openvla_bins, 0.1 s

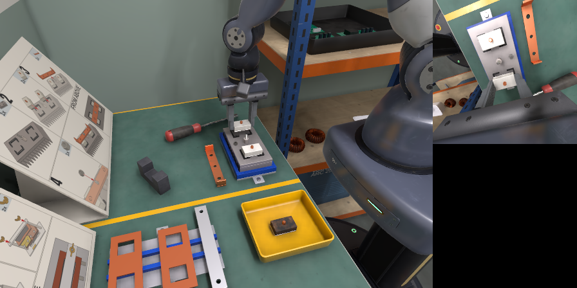R 63 -55 687, 4 77 64, -97 17 -16, 43. Base. Camera 471, -3 -77 -64

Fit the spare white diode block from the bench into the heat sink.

128 130 130 128 127 127 77 128 128 128
